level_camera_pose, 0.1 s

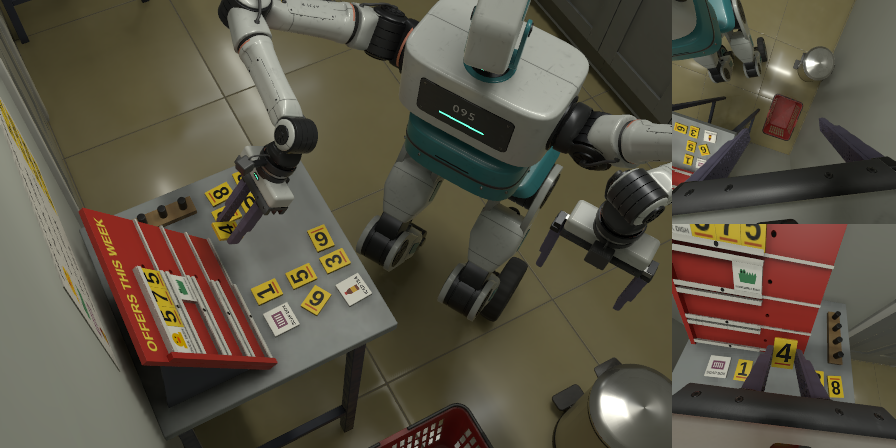R -177 1324 739, -51 82 -26, -47 -1 88, 39. L 426 1153 554, 0 100 0, 83 0 -56, 128. Camera 1464, 2 87 49, 100 -2 0
R456831435449582474453499588039 L607788388500600500583500444128

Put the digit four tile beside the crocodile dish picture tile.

R447826427439572468453499588029
